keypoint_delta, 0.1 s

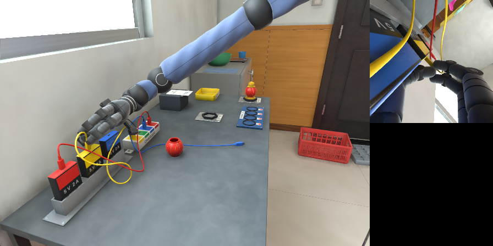R -262 261 510, -36 12 -92, 67 -65 -35, 0, tips 0 -2 158, 15 12 163, -15 7 157. Base. Camera 397, -1 40 91, 100 3 0

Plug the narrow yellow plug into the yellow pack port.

R500500500497503501503497498t500502494i500489492m500500498 B500500500
